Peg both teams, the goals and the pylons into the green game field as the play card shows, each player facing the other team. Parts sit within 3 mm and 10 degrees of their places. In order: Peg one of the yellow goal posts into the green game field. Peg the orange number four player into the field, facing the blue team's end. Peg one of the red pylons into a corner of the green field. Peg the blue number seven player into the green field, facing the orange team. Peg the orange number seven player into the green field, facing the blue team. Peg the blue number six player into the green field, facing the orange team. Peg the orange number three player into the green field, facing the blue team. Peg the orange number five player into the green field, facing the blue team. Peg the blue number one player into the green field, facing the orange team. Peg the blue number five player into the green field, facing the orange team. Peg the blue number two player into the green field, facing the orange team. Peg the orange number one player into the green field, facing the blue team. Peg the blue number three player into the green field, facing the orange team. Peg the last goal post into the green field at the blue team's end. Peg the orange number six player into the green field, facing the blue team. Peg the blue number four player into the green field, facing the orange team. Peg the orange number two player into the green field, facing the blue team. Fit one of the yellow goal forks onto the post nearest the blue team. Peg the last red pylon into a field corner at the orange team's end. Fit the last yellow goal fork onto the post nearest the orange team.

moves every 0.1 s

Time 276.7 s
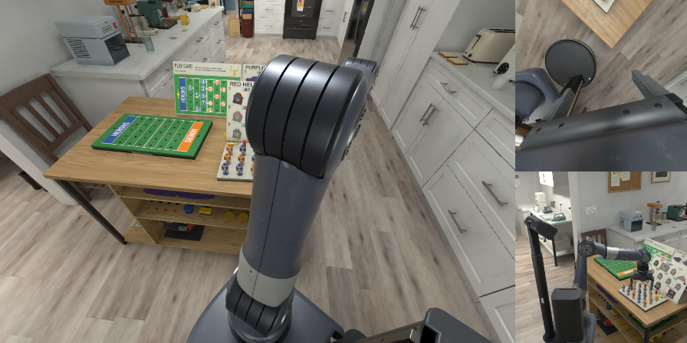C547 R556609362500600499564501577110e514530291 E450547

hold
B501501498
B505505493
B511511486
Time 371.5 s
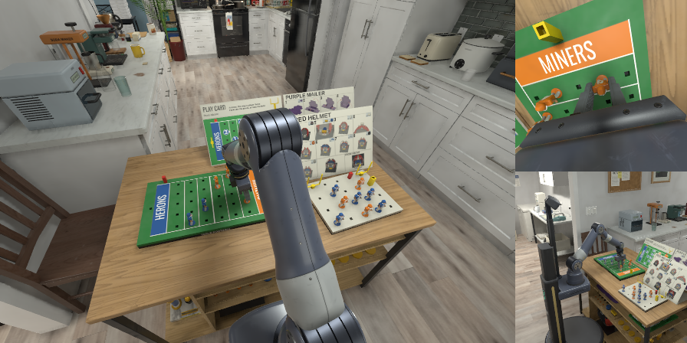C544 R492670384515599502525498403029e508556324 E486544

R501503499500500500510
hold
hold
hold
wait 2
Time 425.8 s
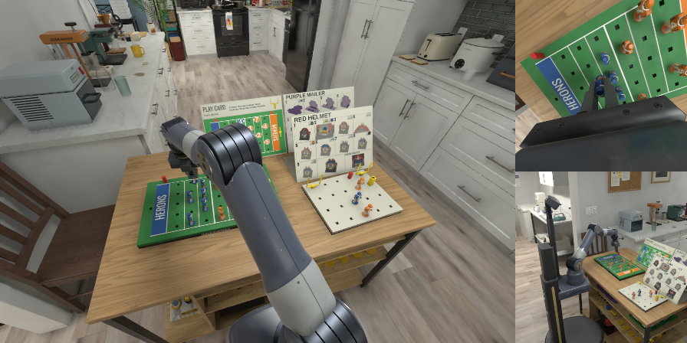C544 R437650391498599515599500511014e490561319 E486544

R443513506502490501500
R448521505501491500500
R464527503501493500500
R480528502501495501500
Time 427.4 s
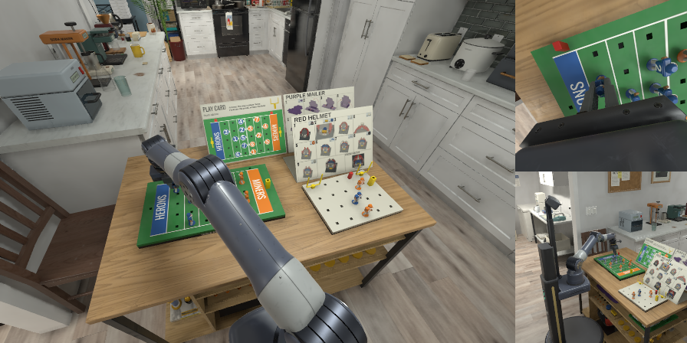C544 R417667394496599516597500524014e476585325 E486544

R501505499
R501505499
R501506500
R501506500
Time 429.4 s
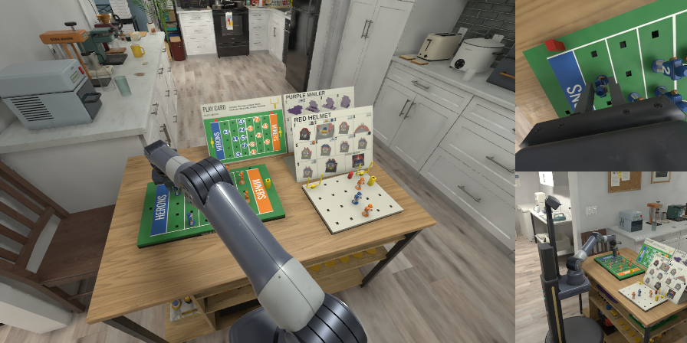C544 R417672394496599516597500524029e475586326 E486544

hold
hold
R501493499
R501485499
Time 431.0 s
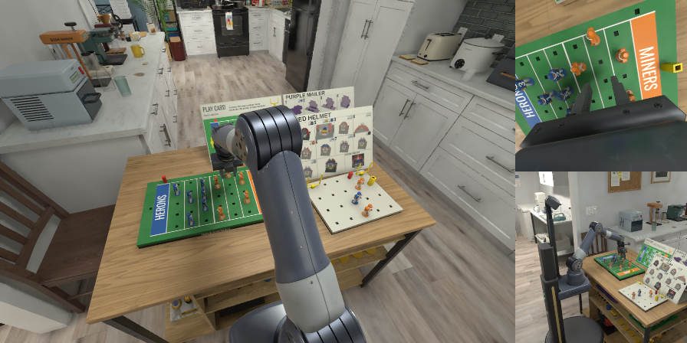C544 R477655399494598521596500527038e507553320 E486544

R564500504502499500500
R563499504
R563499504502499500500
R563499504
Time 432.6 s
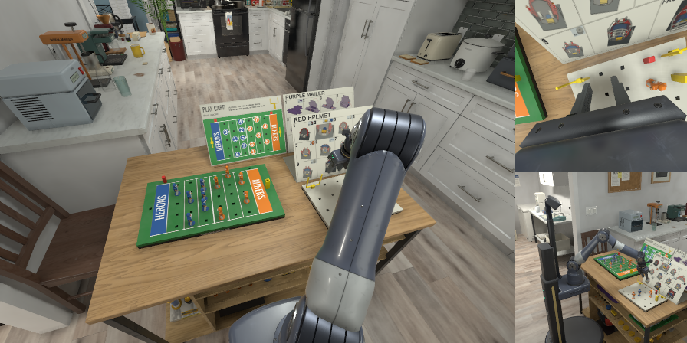C544 R584655407490595530595501531038e558555322 E486544

R562499503502499500500
R561499504
R562499504501500500500
R560499504
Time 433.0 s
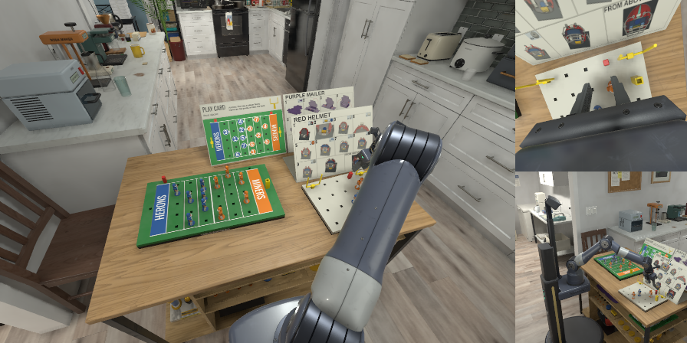C544 R611654409489594531595501532038e572565325 E486544

R554501502501500500500
R543502502
R529503501501500499500
R517503501501500499500
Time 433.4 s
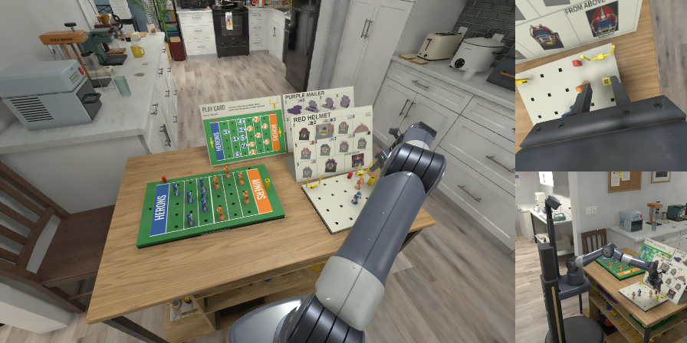C544 R627656410489594532595500532038e582578327 E486544

R506502500
hold
hold
hold
hold
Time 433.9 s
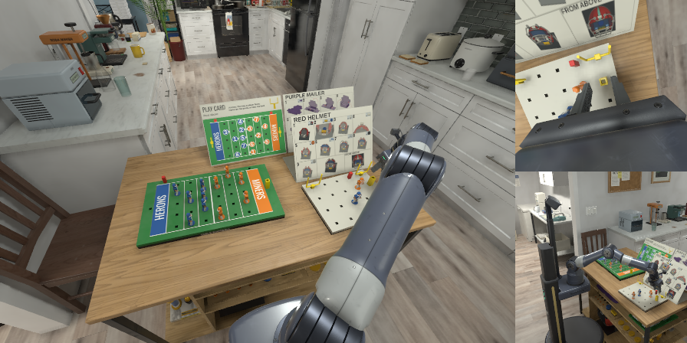C544 R628657410489594532595500532038e583579327 E486544

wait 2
R498499500
hold
R499499499
hold
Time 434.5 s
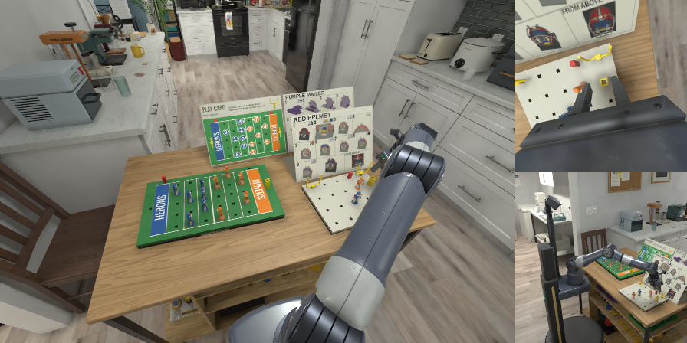C544 R628657410489594532595500532038e583579327 E486544

hold
R500505499
R500512500
R500522500
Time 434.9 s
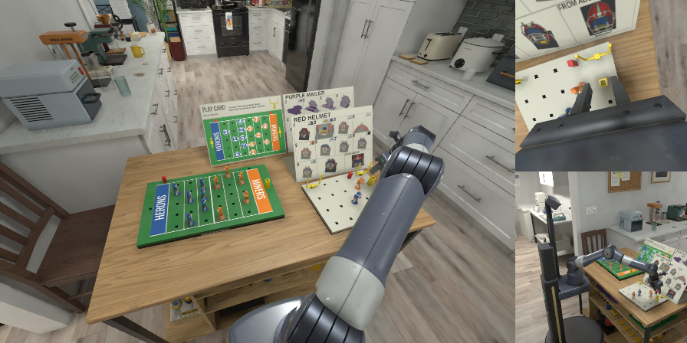C544 R628660410489594532595500532038e584580327 E486544

R501529500
R500530500
R500524500
R499516499
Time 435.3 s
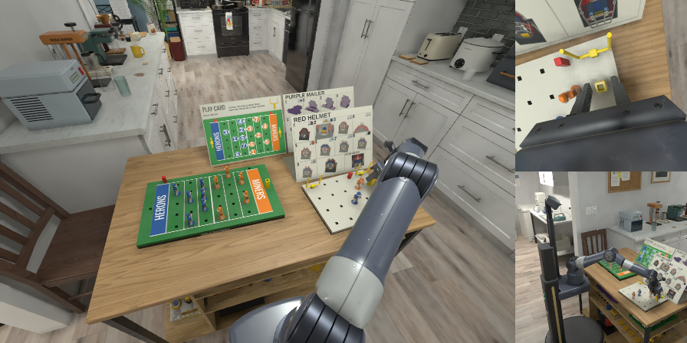C544 R628672411489594532595500532038e585586329 E486544

R500510499
hold
hold
R499499499500500500462
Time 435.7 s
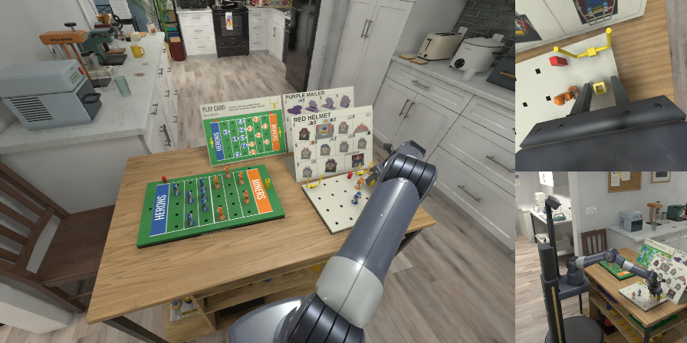C544 R628674411489594532595500532038e586587330 E486544

R499499499
hold
hold
hold
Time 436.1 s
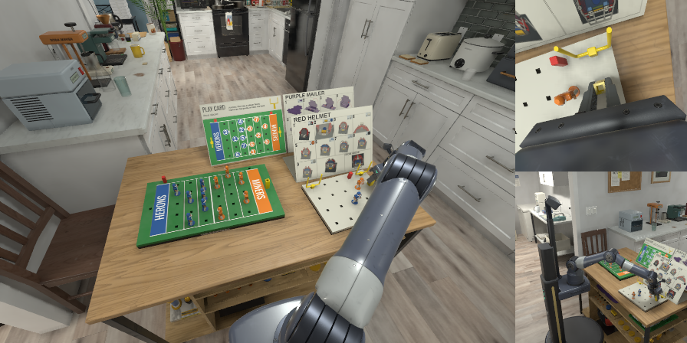C544 R628674410489594532595500532017e586587330 E486544

hold
hold
R500499499
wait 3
R500495499
R500491499
R500483499
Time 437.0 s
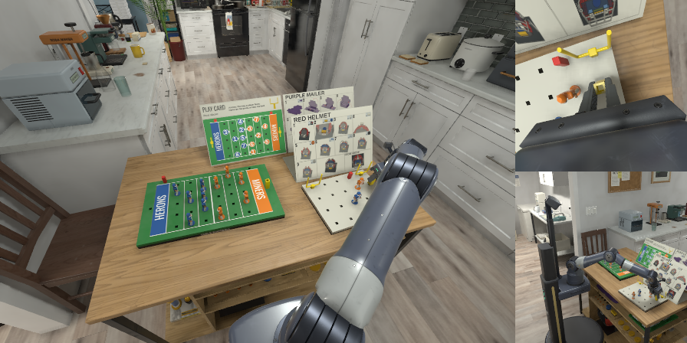C544 R628672410489594532595501532017e585586329 E486544

R499476499
R494468499
R486462498
R472462495
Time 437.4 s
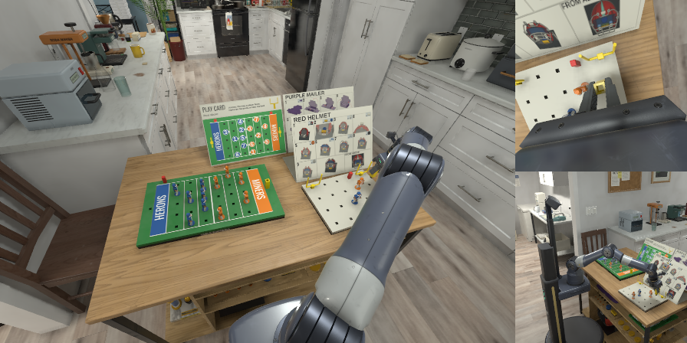C544 R625658410489594532595500532017e582579327 E486544

R458464492
R446473491500501500500
R440481490
R437488490
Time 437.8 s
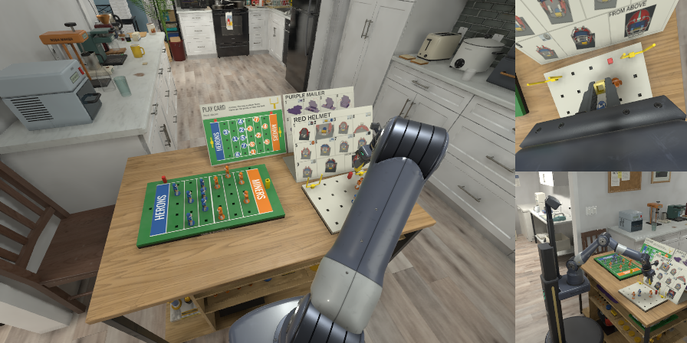C544 R601647406490594533595500531017e569560321 E486544

R436493490
R435497490500500501500
R435498490
R436499489
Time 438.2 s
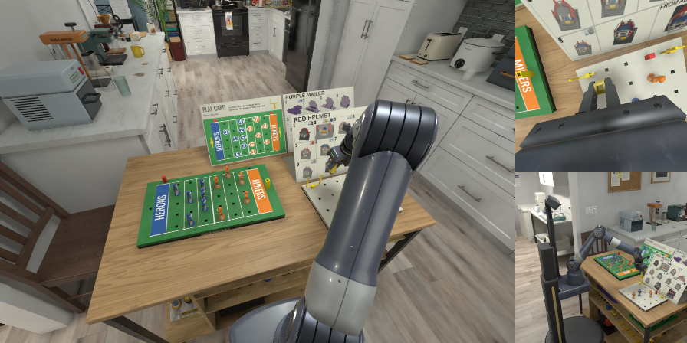C544 R574646402490594533595500531017e554548315 E486544

R435499489500501500500
R436499490
R436499490
R436500490500500501500
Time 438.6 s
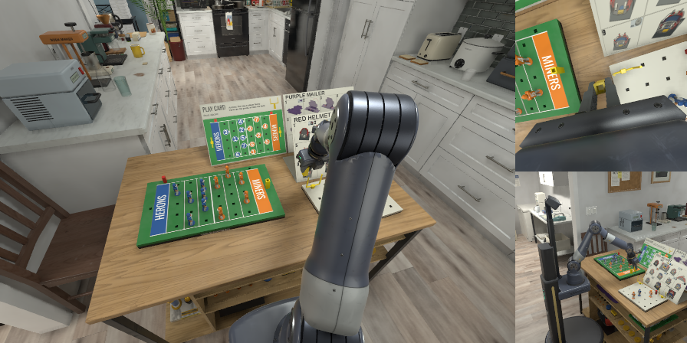C544 R546646398491594533595499530017e542542310 E486544

R436500490
R436500490500501501500
R436499490
R436499490
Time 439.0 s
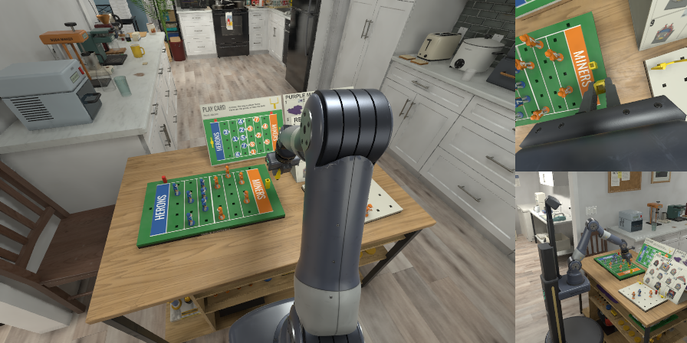C544 R518646394491594533596499529017e531540307 E486544

R436499490
R436499490499501501500
R435499490
R436500490
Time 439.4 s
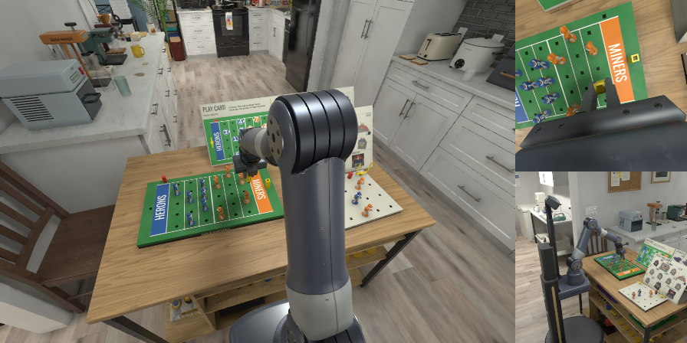C544 R490646389491594532596500528017e520540305 E486544

R437500490
R437499489500501501500
R436499490
R435499490
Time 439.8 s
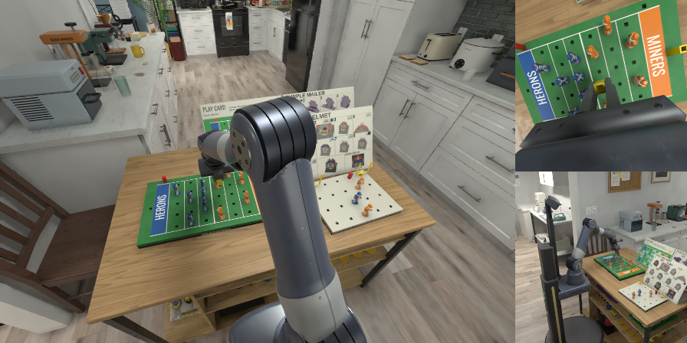C544 R462646385491594533596500527017e508543306 E486544

R435499490
R437499490
R437499490
R437500490500501501500
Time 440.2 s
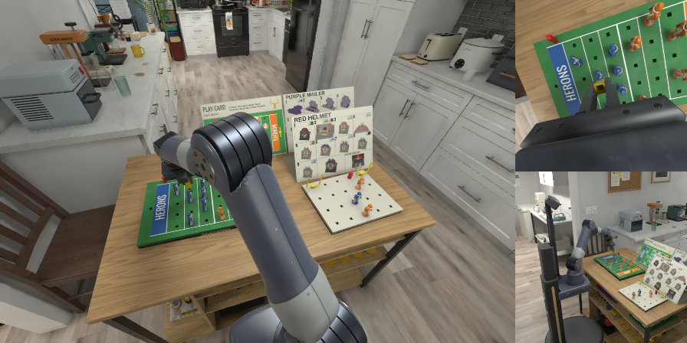C544 R438646381491594533596500527017e494550307 E486544

R437502490
R437506490
R439511490
R444520491
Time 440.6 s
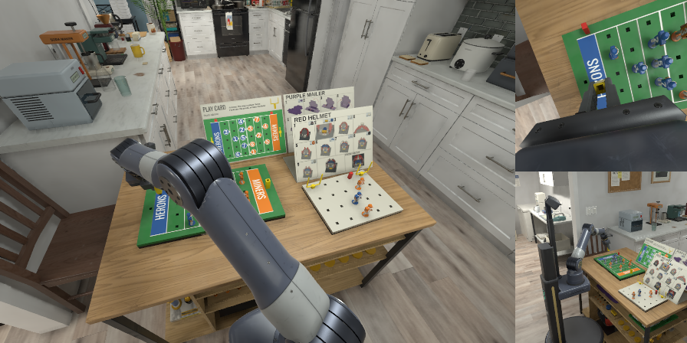C544 R407650377492594533597500526017e478563308 E486544

R452527493
R468531495500501501500
R483530497
R494523499
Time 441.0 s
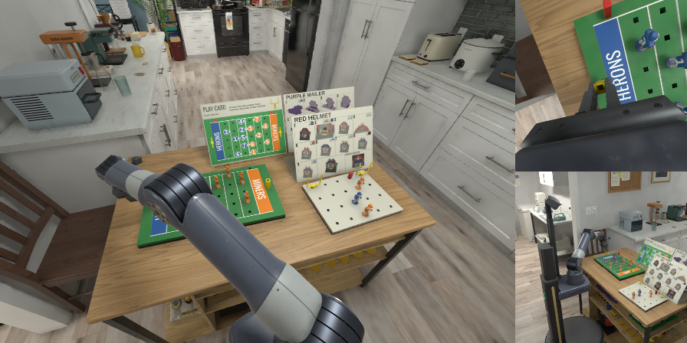C544 R395664375492594533597500524017e467578310 E486544

R498514500
R501505499
hold
hold
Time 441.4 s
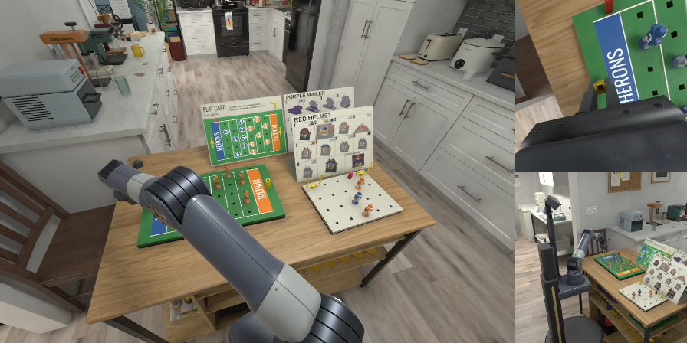C544 R395666375491594533597500525017e466580311 E486544

hold
hold
hold
R502499500
R503499500
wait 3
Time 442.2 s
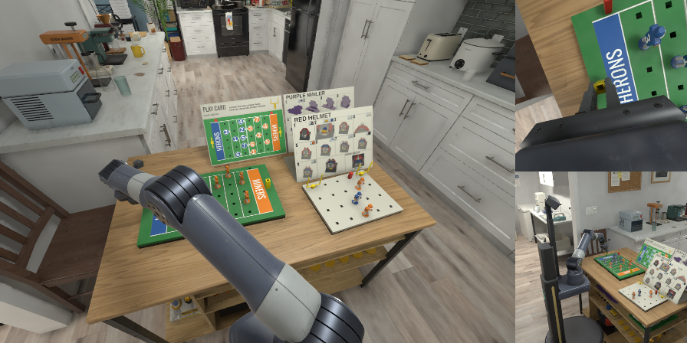C544 R395666375491594533597500525017e466580311 E486544

R501502500
R501506500
R501507500
R501507500
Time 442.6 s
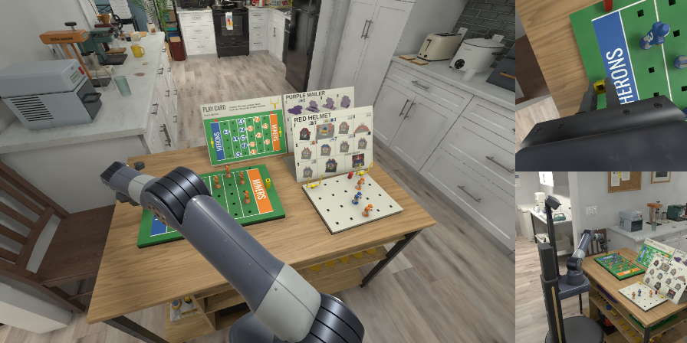C544 R395669375491594533597500525017e465581311 E486544

R501507500
R501507500
R501506499
R501505499
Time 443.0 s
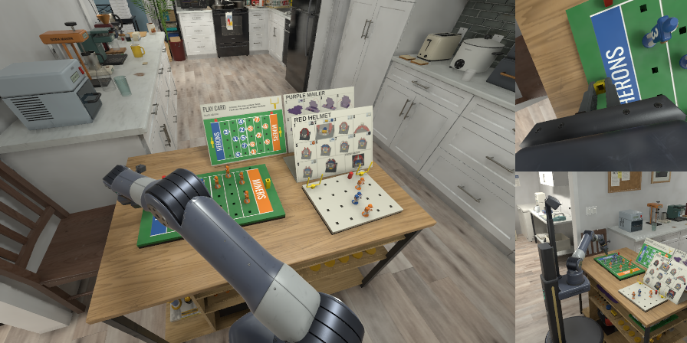C544 R395672375491594533597500525017e465583311 E486544

hold
hold
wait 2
R501500500500500500516
hold
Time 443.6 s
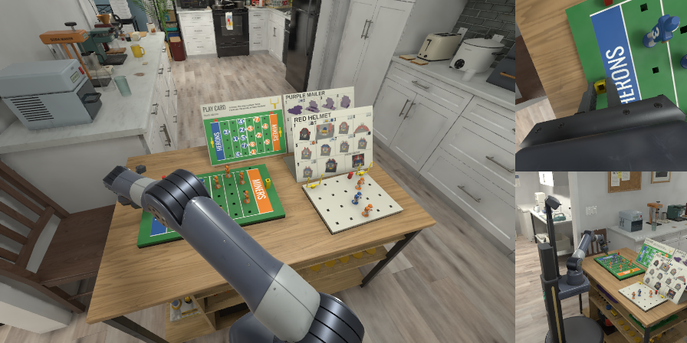C544 R395673375491594533597500525024e465583312 E486544

hold
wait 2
R501498499
hold
hold
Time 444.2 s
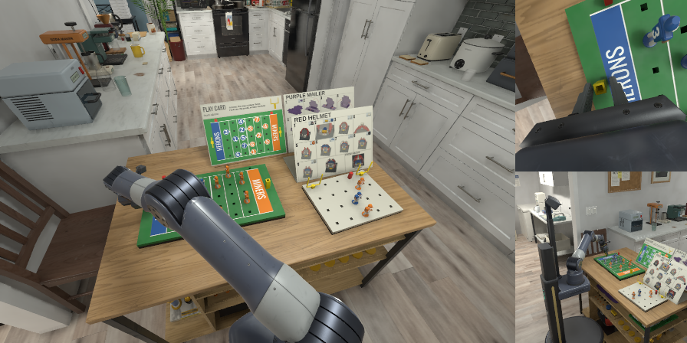C544 R395673375491594533597500525033e465583312 E486544

hold
R501493499
R501485499
R501472499
R504463499
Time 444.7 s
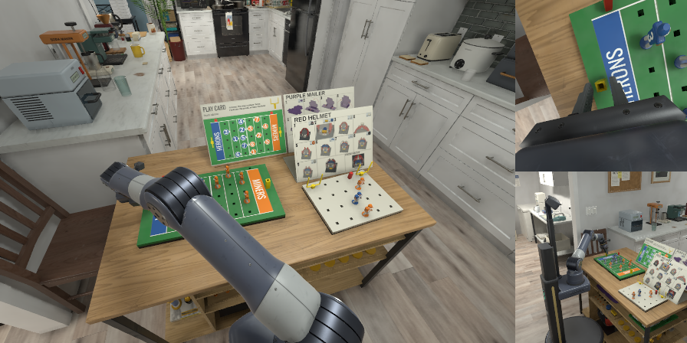C544 R395667375491594533597500525033e466580311 E486544

R520466499
R538478499499500499511
R553488498
R560496497
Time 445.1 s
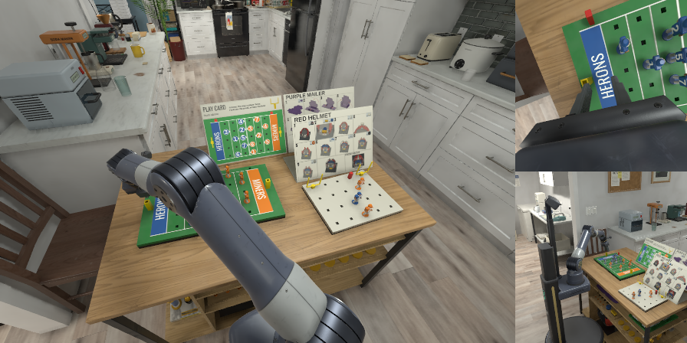C544 R409657375492594532597500525044e475565309 E486544

R565499498499499500500
R566500498
R565500497498500499500
R566500497
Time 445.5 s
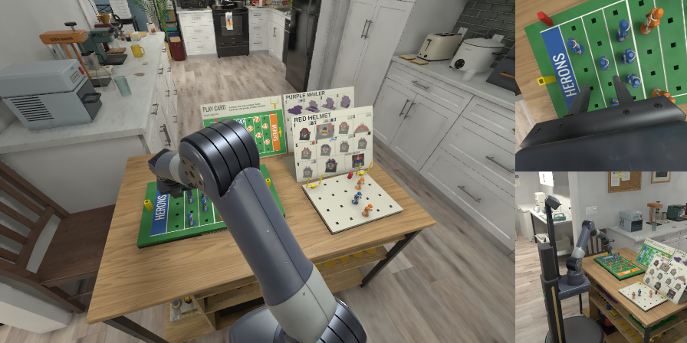C544 R437656374491595531597500526044e491551307 E486544

R564500498499499499500
R565499498498499499500
R566499498
R565500497499499499500
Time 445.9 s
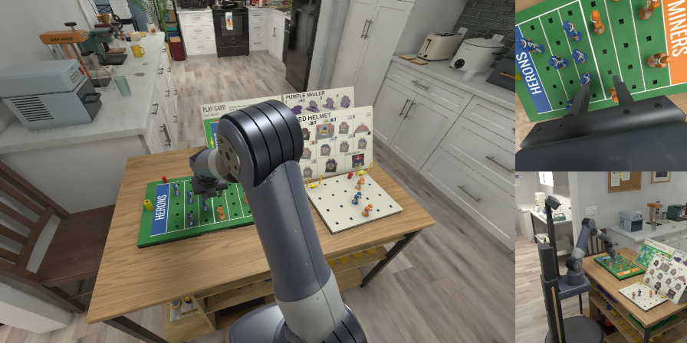C544 R464656373492596528596500527044e505543304 E486544

R564500497498499498500
R565500498
R565500498498500499500
R566500498498499499500
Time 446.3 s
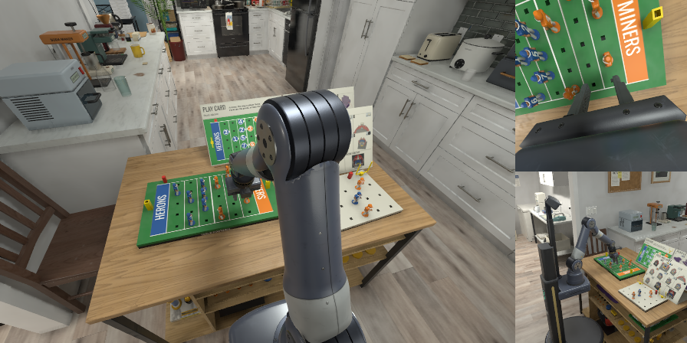C544 R492657373492596526596500528044e518539302 E486544

R565499498
R565499498499499499500
R565500498498500498500
R564500498498500498500
